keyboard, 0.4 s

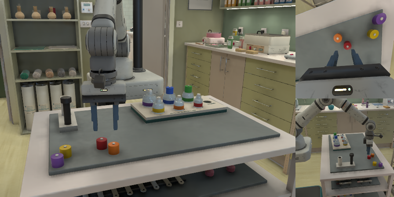R -113 279 670, 0 100 1, -99 0 -14, 42. Base. Camera 351, 0 29 96, 100 -1 0

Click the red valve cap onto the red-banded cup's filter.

> a8 f26 s11 q3
